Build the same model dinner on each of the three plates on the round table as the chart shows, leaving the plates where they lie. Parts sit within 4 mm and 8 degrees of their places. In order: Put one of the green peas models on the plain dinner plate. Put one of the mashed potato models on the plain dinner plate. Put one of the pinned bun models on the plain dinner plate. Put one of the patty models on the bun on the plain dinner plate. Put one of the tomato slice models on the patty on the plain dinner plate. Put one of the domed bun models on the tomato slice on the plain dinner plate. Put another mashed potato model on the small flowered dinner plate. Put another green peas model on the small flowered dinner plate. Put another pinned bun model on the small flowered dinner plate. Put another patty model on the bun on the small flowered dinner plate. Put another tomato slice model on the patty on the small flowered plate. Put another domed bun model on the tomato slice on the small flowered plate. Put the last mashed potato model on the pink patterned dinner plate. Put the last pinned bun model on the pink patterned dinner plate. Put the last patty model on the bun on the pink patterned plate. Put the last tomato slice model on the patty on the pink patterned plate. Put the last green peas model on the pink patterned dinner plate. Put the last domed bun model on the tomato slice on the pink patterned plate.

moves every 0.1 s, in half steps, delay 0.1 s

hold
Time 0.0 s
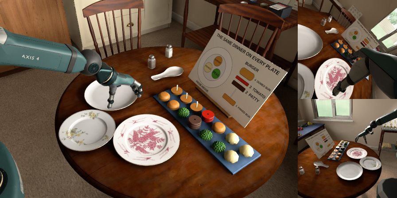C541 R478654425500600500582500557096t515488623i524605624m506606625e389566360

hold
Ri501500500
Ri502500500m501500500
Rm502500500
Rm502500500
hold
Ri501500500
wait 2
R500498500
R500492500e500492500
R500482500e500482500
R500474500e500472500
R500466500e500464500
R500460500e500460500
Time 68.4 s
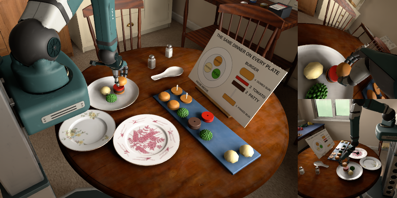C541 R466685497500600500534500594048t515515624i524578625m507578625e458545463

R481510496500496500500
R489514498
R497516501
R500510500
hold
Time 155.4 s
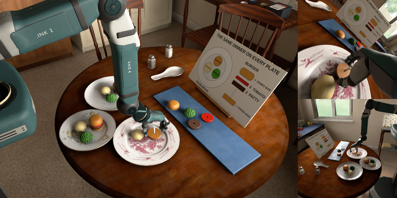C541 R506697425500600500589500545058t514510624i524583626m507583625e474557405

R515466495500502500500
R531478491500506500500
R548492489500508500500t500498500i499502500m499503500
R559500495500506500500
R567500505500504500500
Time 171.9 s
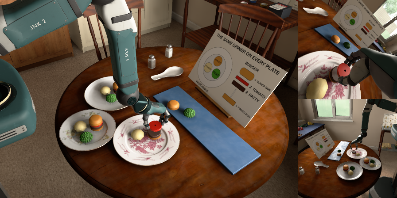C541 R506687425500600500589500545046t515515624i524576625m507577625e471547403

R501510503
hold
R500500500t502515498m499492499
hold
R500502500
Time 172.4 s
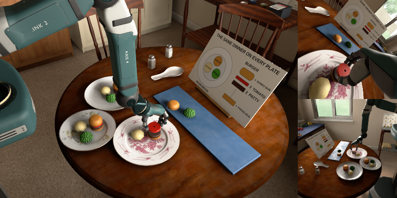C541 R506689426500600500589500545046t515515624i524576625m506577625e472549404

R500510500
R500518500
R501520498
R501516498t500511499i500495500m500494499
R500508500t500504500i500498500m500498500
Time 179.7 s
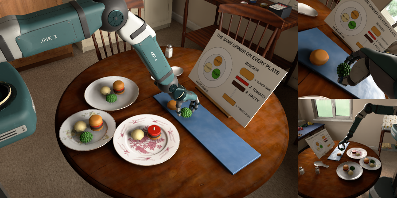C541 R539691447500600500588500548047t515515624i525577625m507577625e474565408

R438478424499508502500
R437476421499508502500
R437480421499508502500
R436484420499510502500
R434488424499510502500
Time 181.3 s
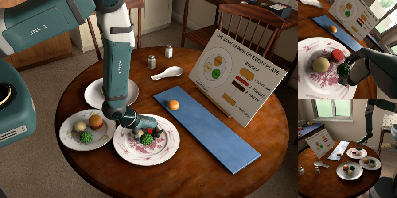C541 R498689409500600500593500536047t515515624i525577625m507577625e475548397

R500512500
R501526503
R501536503
R500538500
R500530500
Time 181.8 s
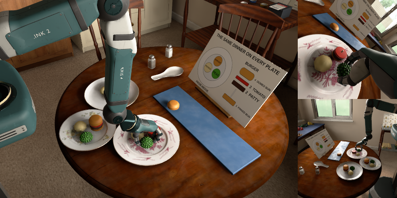C541 R498695410500600500593500536047t516514624i524577625m507577626e477553397

R500520500t500512499i500494500m500494499
Rt500504500i500498500m500498500
Rt500499500i500501500m500501500
Rt500497500i499503500m500503500
Rt500496500i500504500m500504500
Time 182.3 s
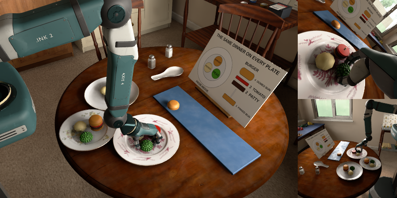C541 R498699410500600500593500536050t516513625i524578625m507578626e478558398

Rt500497500i500503500
Rt500499500m500503500
R500498500i500501500
R500484500t499501500m500501499
R500470500
R503460506500498500500
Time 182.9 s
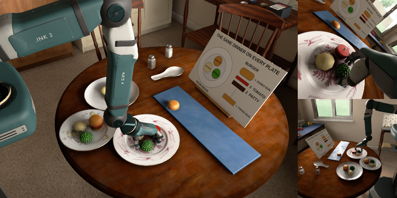C541 R498698410500600500593500536057t516510625i524582625m507582626e478557398

R510458515500496500500t500497500i500504500m500503500
R521466536500494500500
R532476556500490500500
R535478579500486500500t500499500
R536480593500484500500
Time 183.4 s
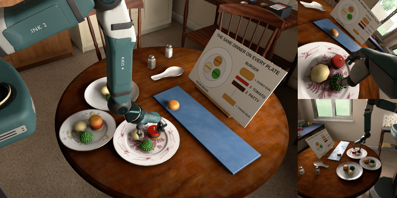C541 R502688417500600500591500540062t515508625i524585625m507585625e473548400

R540486598500484500500
R544496598500486500500
R550502597500488500500
R552504596500490500500
R551508595501490498500
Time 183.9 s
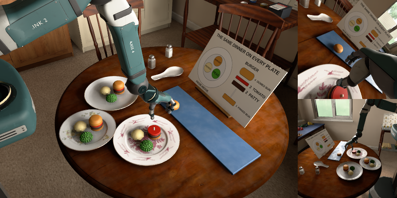C541 R514686442500600500585501553062t515508625i524585625m507585625e469549410

R548510591501492498500
R544514579501494498500
R537516564501494498500
R526514546
R515512530
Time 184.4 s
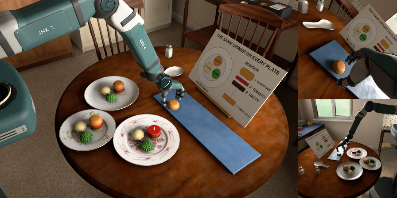C541 R527689464500600500581500559062t515508625i524585625m507585625e468561417

R507506516
R501502505500500500500
R500500500
hold
hold
hold
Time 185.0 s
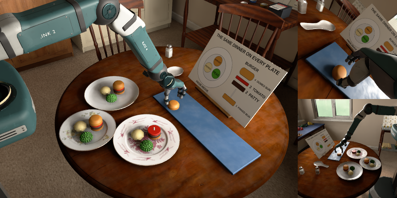C541 R529691468500600500580500560062t515508625i524585625m507585625e468566418

R500510500
R500520500
R500528500
R500528500
R500522500
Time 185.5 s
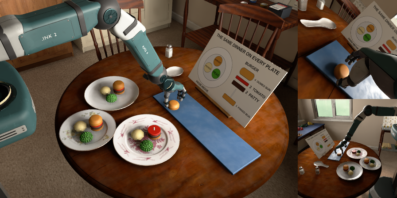C541 R529695468500600500580500560062t515508625i524585625m507585625e468569419

R500516500
R500508500
hold
hold
Rt500505500i500495500m500495500
hold
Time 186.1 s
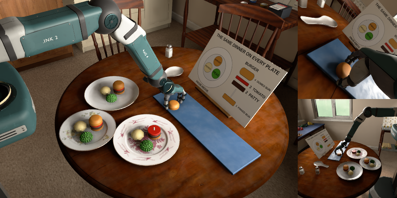C541 R529698469500600500580500560062t515508625i524585625m507585625e469572419

Ri500495500m500495500
Rt500504500i500495500m500495500
R500502500t500504500i500495500m500495500
Rt500499500i500495500m499500500
Rt500503500i500499500m500499500
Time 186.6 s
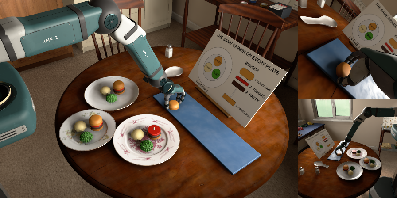C541 R529698469500600500580500560051t515512625i524578625m507578625e469573419

Rt500509499i500498500m500497499
Rt501516498i499495499m500493498
Ri499494499
Rt501516498i499492499m500492498
hold
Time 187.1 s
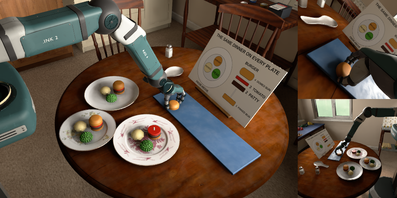C541 R529698469500600500580500560049t515514624i524578625m506578625e469573419

hold
R499484497
R499470495
R492468479500502500500
R484474460500504500500
R477476437500506500500
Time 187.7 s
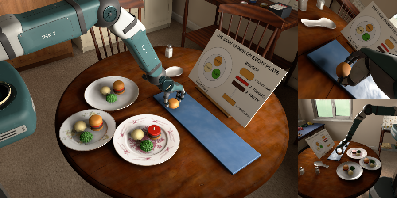C541 R527693465500600500581500559049t515514624i524578625m507578625e469567418

R471476420500508500500
R466474408500510500500
R463472401499512502500
R463470401499514502500
R465474403500514500500
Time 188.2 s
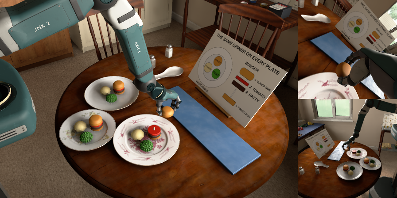C541 R519686442500600500586500551049t515514624i524578625m507578625e470552410

R468488412500512500500
R474500426499512502500
R481508445499508502500
R487508462499506502500
R493504480
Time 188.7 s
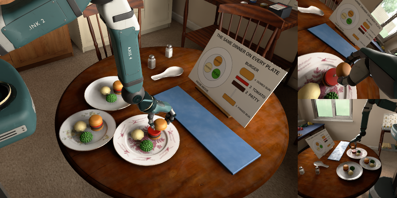C541 R511684423500600500591500542049t515514624i524578625m507578625e472545401

hold
hold
R503500499
hold
hold
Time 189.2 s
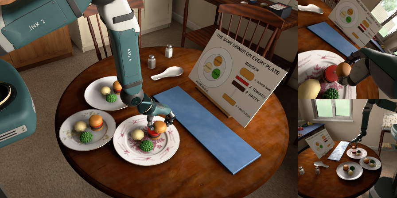C541 R511685422500600500591500541049t515514624i524578625m507578625e472545400

R492502505500498500500
R485502510500496500500
R481504512500496500500
R483504513500496500500
R484508511500496500500
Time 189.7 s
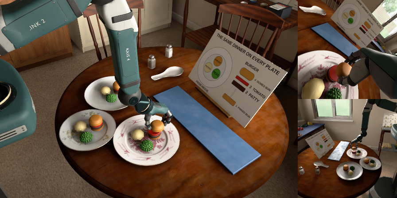C541 R508685424500600500590500543049t515514624i524578625m507578625e472545402

R486512508500496500500
R491516504
R496514502
R499508502
hold
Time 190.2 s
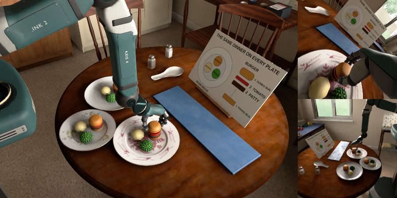C541 R506689425500600500589500545049t515514624i524578625m507578625e472548404

hold
hold
R503508499
R503516499t501512499i500494499m500494499
Rt500504500i500498500m500498500
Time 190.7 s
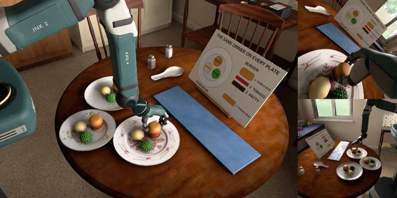C541 R506690425500600500589500545049t515514624i524578625m507578625e472549404

R501502498t500499500i500501500m500501500
Rt500497500i500504500m500503500
Rt500496500i500505500m500505500
hold
Ri500503500
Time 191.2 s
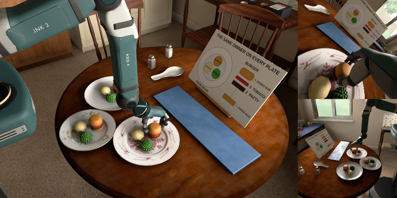C541 R506691425500600500589500545057t515510625i524582625m507582625e473551404

hold
Rt500501500m500501500
Rt500501500
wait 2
R500488500
R500472500
R495458497
R491448492t500494500i500506500m500506500
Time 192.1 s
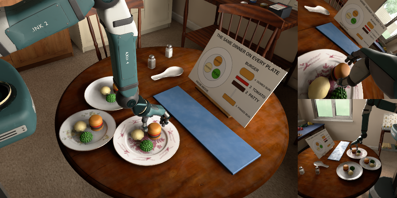C541 R506688425500600500589500545059t515510625i524584625m507584625e472548404

R480442483500502500500t500490500i500511500m500510500
R468438476
R461432472500502500500t500494500
R460428469500502500500m500502500
R463436471500502500500
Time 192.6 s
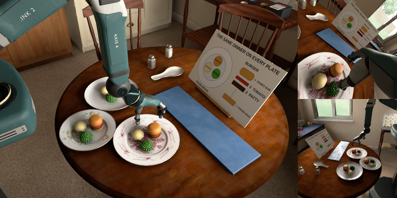C541 R499672420500600500590500544078t515500625i524594625m507593625e465532399

R469448477499502502500
R479462485499502502500
R486474489
hold
R498496499
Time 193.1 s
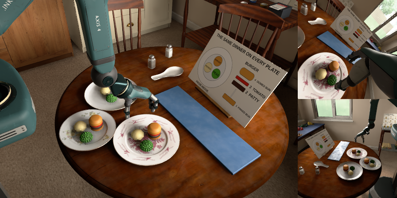C541 R492659415500600500591500542080t515499625i524594625m507594625e457519394

hold
R500500500
hold
hold
hold
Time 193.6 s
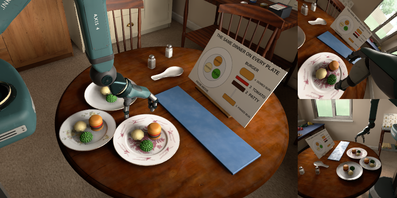C541 R492658414500600500591500542080t515499625i524594625m507594625e456519394

hold
hold
hold
hold
hold
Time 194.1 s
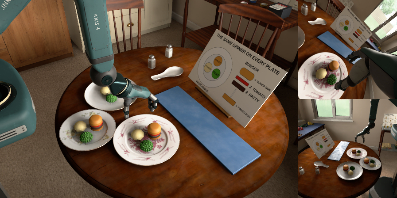C541 R492658414500600500591500542080t515499625i524594625m507594625e456519394

done
